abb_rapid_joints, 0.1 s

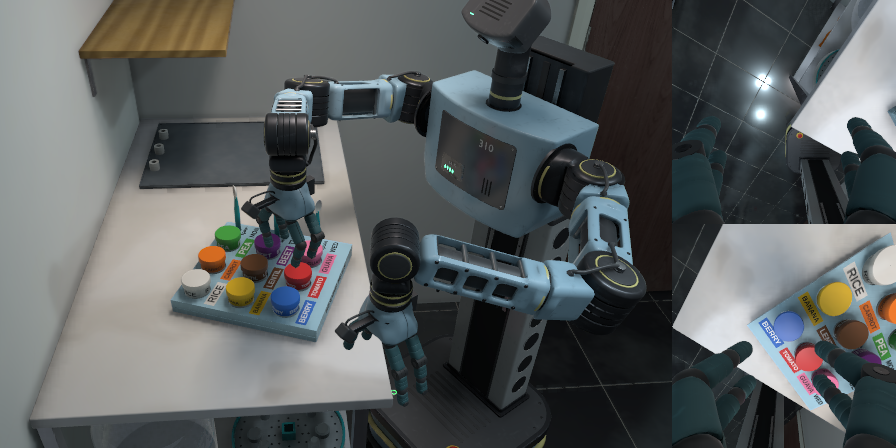R joints 99 11 -79 66 -87 105 -41, 530 -32 1003, 0 0 -100, 13 -99 0, 56, tips 19 -36 131, 19 36 131, -19 37 131, -19 -36 131. L joints 88 44 -74 85 -93 104 -50, 532 238 948, 0 0 -100, 0 -100 0, 112, tips 19 66 131, 19 -66 131, -19 -66 131, -19 66 131. Torso joints 608. Base. Camera 988 715 1676, -49 -65 -58, -81 59 2
T_ROB_R: MoveAbsJ [99.2,10.9,-79.3,65.9,-86.9,104.9,-41.3], vmax, fine, tool0;
T_ROB_R: g_MoveTo 56.0;
T_ROB_R: Set_thumb [18.7,-36.4,130.9];
T_ROB_R: Set_index [18.6,35.8,130.8];
T_ROB_R: Set_middle [-18.6,36.8,130.9];
T_ROB_R: Set_ring [-18.6,-36.0,130.9];
T_ROB_L: MoveAbsJ [88.3,44.1,-74.5,85.1,-92.6,104.2,-49.6], vmax, fine, tool0;
T_ROB_L: g_MoveTo 111.7;
T_ROB_L: Set_thumb [18.6,66.1,131.0];
T_ROB_L: Set_index [18.6,-66.1,131.0];
T_ROB_L: Set_middle [-18.6,-66.1,131.0];
T_ROB_L: Set_ring [-18.6,66.2,131.0];
Set_torso [608.1];
Set_base [0.0,0.0,0.0];

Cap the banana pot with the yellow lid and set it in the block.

Stop;
